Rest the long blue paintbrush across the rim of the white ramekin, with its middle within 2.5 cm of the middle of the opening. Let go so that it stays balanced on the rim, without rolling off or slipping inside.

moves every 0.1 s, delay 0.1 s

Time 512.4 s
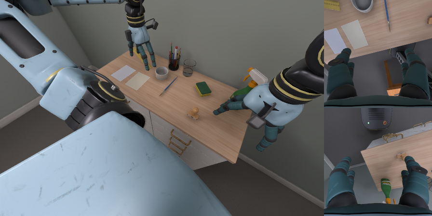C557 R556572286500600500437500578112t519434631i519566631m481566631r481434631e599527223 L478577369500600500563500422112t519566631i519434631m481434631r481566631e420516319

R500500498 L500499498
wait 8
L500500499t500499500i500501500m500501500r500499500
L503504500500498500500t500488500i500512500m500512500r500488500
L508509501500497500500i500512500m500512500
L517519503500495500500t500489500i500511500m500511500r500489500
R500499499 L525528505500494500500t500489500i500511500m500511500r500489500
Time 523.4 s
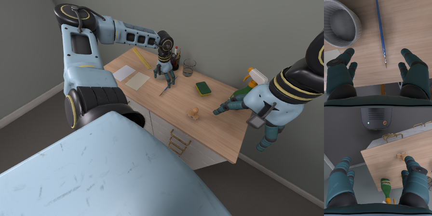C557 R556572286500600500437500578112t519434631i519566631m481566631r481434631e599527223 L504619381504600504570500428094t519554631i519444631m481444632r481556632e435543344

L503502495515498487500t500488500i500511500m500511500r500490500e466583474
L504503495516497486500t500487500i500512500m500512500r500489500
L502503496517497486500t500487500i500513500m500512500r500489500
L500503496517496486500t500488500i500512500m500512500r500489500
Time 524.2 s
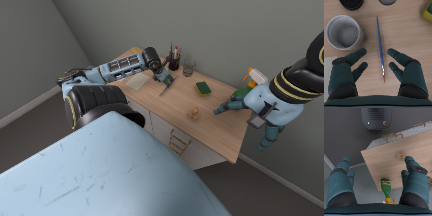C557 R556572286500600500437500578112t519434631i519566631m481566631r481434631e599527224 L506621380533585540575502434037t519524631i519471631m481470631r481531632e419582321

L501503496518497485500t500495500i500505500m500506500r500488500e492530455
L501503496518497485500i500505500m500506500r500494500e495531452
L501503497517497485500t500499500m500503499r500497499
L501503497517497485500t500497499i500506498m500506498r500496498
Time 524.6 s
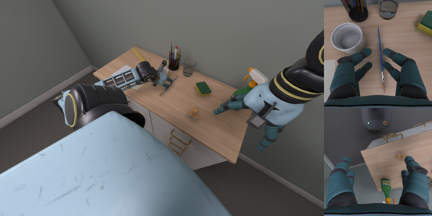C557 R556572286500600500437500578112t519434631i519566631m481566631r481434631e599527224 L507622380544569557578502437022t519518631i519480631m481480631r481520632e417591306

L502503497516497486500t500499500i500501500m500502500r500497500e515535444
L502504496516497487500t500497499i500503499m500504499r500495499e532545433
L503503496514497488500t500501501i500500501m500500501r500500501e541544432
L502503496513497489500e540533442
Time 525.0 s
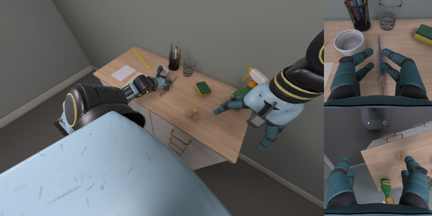C557 R556572286500600500437500578112t519434631i519566631m481566631r481434631e599527224 L507623380552550570580501440017t519516630i519483630m481483630r481516631e425604287

L502502497510498492500e529520461
L501502498r500501500
hold
hold
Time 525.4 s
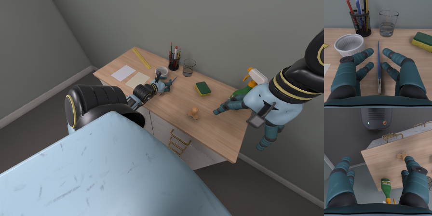C557 R556572286500600500437500578112t519434631i519566631m481566631r481434631e599527224 L508623379554538575581500442019t519517631i519483631m481483631r481517631e432609277

hold
hold
Le503502498
L500501498
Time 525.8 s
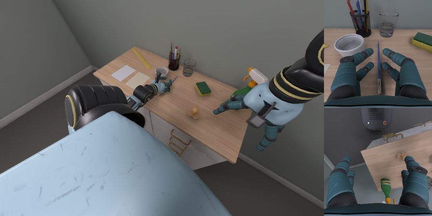C557 R556572286500600500437500578112t519434631i519566631m481566631r481434631e599527224 L508623379554537575581500442019t519517632i519483631m481483631r481517631e432609277

L501503498e508504495
L501505498e509504494
L501506498e510505493
L501506498500500499500e510504494
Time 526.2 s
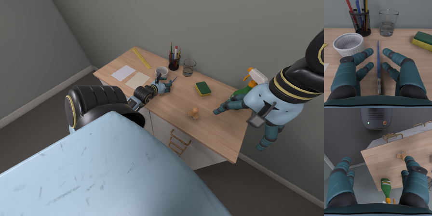C557 R556572286500600500437500578112t519434631i519566631m481566631r481434631e599527224 L508625379554538575581500442019t519517632i519483631m481483631r481517631e435610275

L501506498e509504494
L501506498e509504494
L500506498e509504495
L500506499e508503495
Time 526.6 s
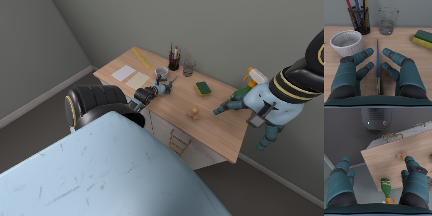C557 R556572286500600500437500578112t519434631i519566631m481566631r481434631e599527224 L509627379554537575581500442019t519517632i519483631m481483631r481517631e437611273

L500505499e508503496
L500506499e508503496
L499506499e508503496
L499506499
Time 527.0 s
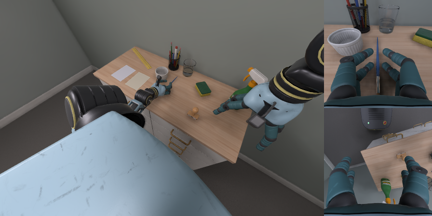C557 R556572286500600500437500578112t519434631i519566631m481566631r481434631e599527224 L509629379554537575581500442019t519517632i519483631m481483631r481517631e440612271

L499506499
L500499499
hold
hold
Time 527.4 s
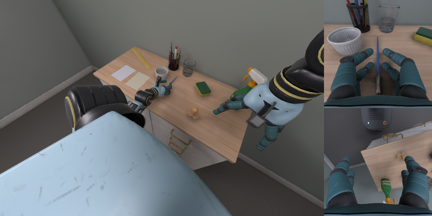C557 R556572286500600500437500578112t519434631i519566631m481566631r481434631e599527224 L509630379554537576581500442019t519517632i519483631m481482631r481517631e441612271

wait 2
Lm500499500
Lt500495500i500504500m500504500r500496500
Lt500494500i500505500m500505500r500495500
Lt500494500i500505500m500505500r500495500
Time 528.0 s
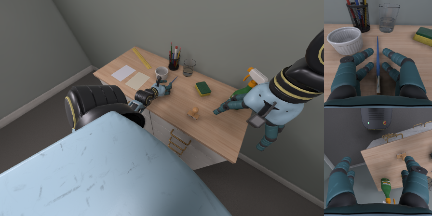C557 R556572286500600500437500578112t519434631i519566631m481566631r481434631e599527224 L509630379554537575581500442015t519515632i519484631m481484631r481516631e441612271

Lt500494500i500506500m500505500r500495500
Lt500494500i500505500m500506500r500495500
Lt500494500i500506500m500506500r500495500
Li500506500m500501500r500499500
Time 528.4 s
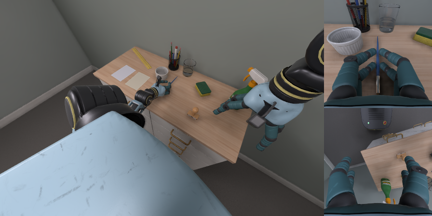C557 R556572286500600500437500578112t519434631i519566631m481566631r481434631e599527224 L509630379554537575581500442001t519507632i519490631m481489632r481511631e441612271

Lt500498499i500503499m500504499r500496499
Lt500498498i500503498m500505498r500495498
hold
hold
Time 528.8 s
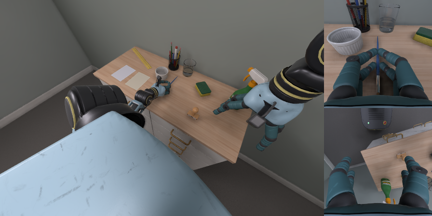C557 R556572286500600500437500578112t519434631i519566631m481566631r481434631e599527224 L509630379554537575581500442000t519506631i519492631m481489632r481510632e441612271

Lt500498499m500505498
hold
L500498499
L500496499
L500491499e506502498
L499485499500502500500e503502501
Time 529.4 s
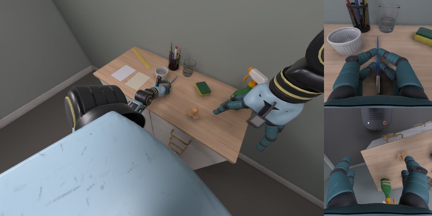C557 R556572286500600500437500578112t519434631i519566631m481566631r481434631e599527224 L509629379554537575581500442000t519506631i519492631m481490632r481510632e441613271

L498479501500506500500e491498511
L496472506500511500500e471490528
L492469513500516500500e454479545
L488470522500520500500e444466560
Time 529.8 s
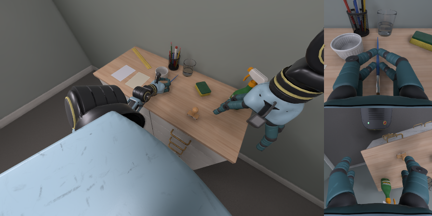C557 R556572286500600500437500578112t519434631i519566631m481566631r481434631e599527224 L508622380560538571577500436000t519506631i519492631m481490632r481510632e434610278

L485474530500522500500e445456567
L483480536500522500500e458455566
L483485540500522500500e478465559
L482490541500522499500
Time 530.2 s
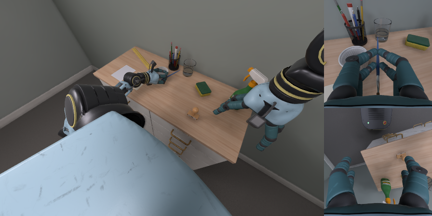C557 R556572286500600500437500578112t519434631i519566631m481566631r481434631e599527224 L504615389575539554558500419000t519506631i519492631m481490632r481510632e419597298

L483493539501521499500
L485496534501520498500
L488499527501518499500
L491501518501513499500
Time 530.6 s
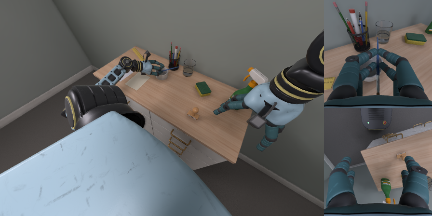C557 R556572286500600500437500578112t519434631i519566631m481566631r481434631e599527223 L498614402586538534537500407000t519506631i519492631m481490632r481510632e424594313

L494502510
hold
hold
hold
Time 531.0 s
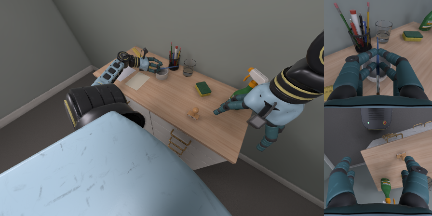C557 R556572286500600500437500578112t519434631i519566631m481566631r481434631e599527223 L497615406589537527529500404000t519506631i519492631m481490632r481510632e426594317

hold
hold
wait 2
L501500499
hold
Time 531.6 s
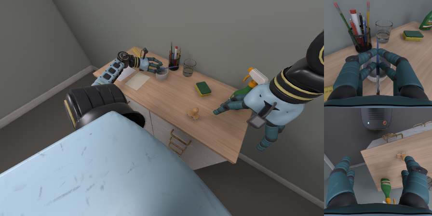C557 R556572286500600500437500578112t519434631i519566631m481566631r481434631e599527223 L497615406589537527529500404000t519506631i519492631m481490632r481510632e426594317

hold
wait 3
L499501499500501500500
L499503499
L499505500
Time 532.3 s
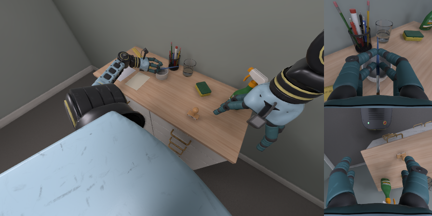C557 R556572286500600500437500578112t519434631i519566631m481566631r481434631e599527223 L497616406589537527529500404000t519506631i519492631m481490632r481510632e426594317

L500505500
L500505499
L500505498
L500505498
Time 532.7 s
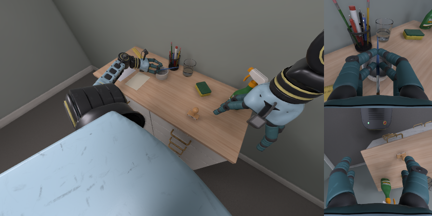C557 R556572286500600500437500578112t519434631i519566631m481566631r481434631e599527223 L497618406589537526528500404000t519506631i519492631m481490632r481510632e427594318

L500504498
hold
hold
L500500499m500505498
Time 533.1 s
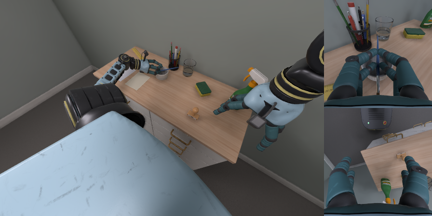C557 R556572286500600500437500578112t519434631i519566631m481566631r481434631e599527223 L497619406589537526528500404000t519506631i519492631m481490632r481510632e427595318

Lt500500499i500500499m500503498r500498498
Lt500506500i500496500m500498499r500502499
Lt500510500i500492500m500494499r500506499
Lt500510501i500492501m500494500r500506500
Lm500495500
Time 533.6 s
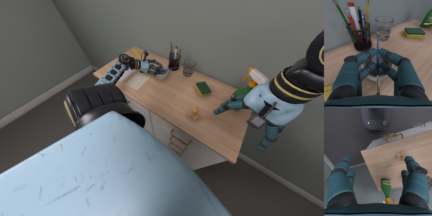C557 R556572286500600500437500578112t519434631i519566631m481566631r481434631e599527223 L497619406589538526528500404009t519513631i519488631m481486631r481514631e428595318

hold
Li500498500m500499500
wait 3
L500496499
L500492498
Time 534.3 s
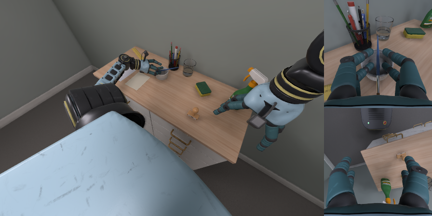C557 R556572286500600500437500578112t519434631i519566631m481566631r481434631e599527223 L497619406589538526528500404018t519517631i519483631m481483631r481517631e428595318

L500484498
L500476498
L500465499
L500457499
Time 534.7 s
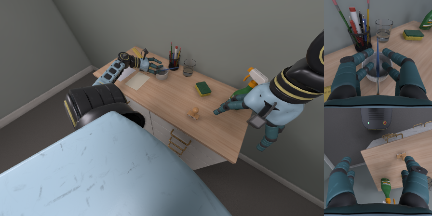C557 R556572286500600500437500578112t519434631i519566631m481566631r481434631e599527223 L497614406589538526528500404018t519517631i519483631m481483631r481517631e426593318

L500451499
L500448499
L500455498
L500465498
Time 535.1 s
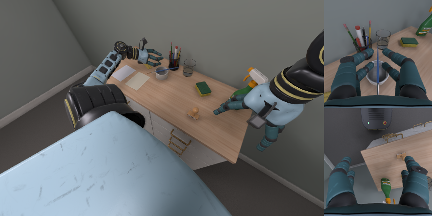C557 R556572286500600500437500578112t519434631i519566631m481566631r481434631e599527223 L497598406589538526529500404018t519517631i519483631m481483631r481517631e423588320

L500479498
hold
hold
hold
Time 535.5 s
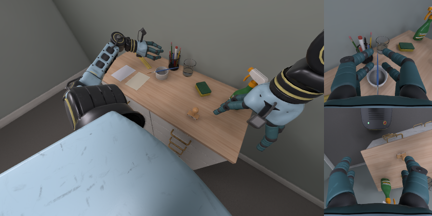C557 R556572286500600500437500578112t519434631i519566631m481566631r481434631e599527223 L497592406589538526528500404018t519517631i519483631m481483631r481517631e422586321

hold
hold
hold
hold
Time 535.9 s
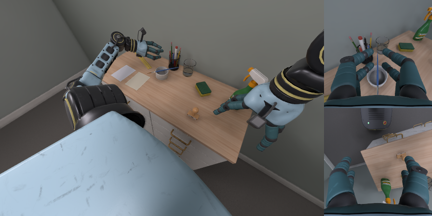C557 R556572286500600500437500578112t519434631i519566631m481566631r481434631e599527223 L497592406589538526528500404018t519517631i519483631m481483631r481517631e422586321

hold
hold
hold
hold
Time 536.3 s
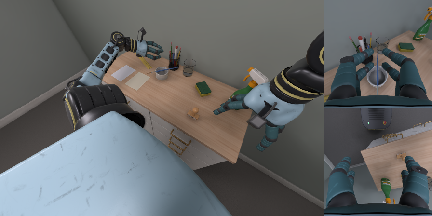C557 R556572286500600500437500578112t519434631i519566631m481566631r481434631e599527223 L497592406589538526528500404018t519517631i519483631m481483631r481517631e422586321

done
